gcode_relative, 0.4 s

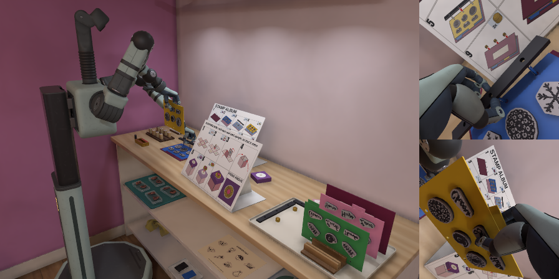R 419 -90 315, 5 -25 -97, 100 8 3, 3, tips 14 29 104, 18 44 106, 5 45 105, -10 45 102. L 602 77 40, 1 -2 -100, -99 -12 -1, 8, tips 15 -24 91, 15 -53 91, 5 -37 53, -9 -37 47. Base. Camera -220 -1453 690, 50 80 -34, 85 -53 0

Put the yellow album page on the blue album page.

T1 G91 G1 X-0.1 Y0.1 Z0.0 A0.0 B0.0 C0.0 S0.0
T2 G91 G1 X-0.2 Y0.3 Z-19.7 A0.0 B0.0 C0.0 S0.0
